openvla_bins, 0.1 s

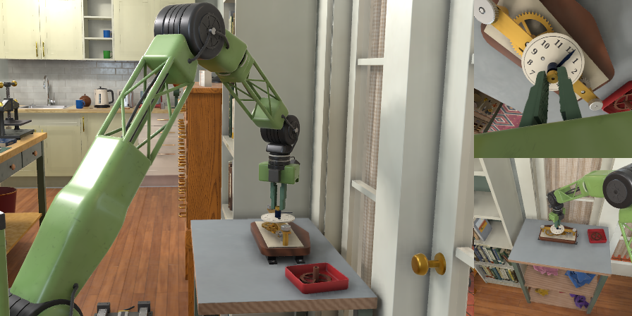R 122 154 1606, -1 99 16, 90 8 -42, 15. Base. Camera 526, 1 -99 -16

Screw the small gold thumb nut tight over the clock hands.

128 127 128 128 113 125 63 128 128 128
